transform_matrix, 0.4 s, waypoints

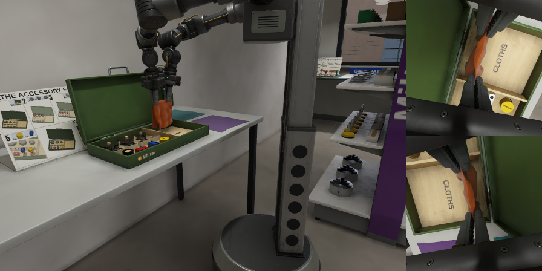R 508 -75 174, 14 10 -98, 91 -40 9, 5. L 542 9 174, 3 -18 -98, -91 39 -10, 4. Base. Camera 122 1201 391, 15 -94 -30, -99 -15 -2
right matrix: 0.381 0.913 0.144 0.508 0.912 -0.397 0.101 -0.075 0.149 0.093 -0.984 0.174; gripper: 0.005
left matrix: -0.406 -0.913 0.026 0.542 -0.900 0.395 -0.184 0.009 0.158 -0.098 -0.983 0.174; gripper: 0.004
base: 0.000 0.000 0.000

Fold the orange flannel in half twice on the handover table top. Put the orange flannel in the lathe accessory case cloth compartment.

right matrix: 0.442 0.882 0.162 0.516 0.883 -0.460 0.094 -0.077 0.158 0.102 -0.982 0.155; gripper: 0.007
left matrix: -0.469 -0.883 0.022 0.557 -0.869 0.457 -0.191 0.004 0.158 -0.109 -0.981 0.155; gripper: 0.001
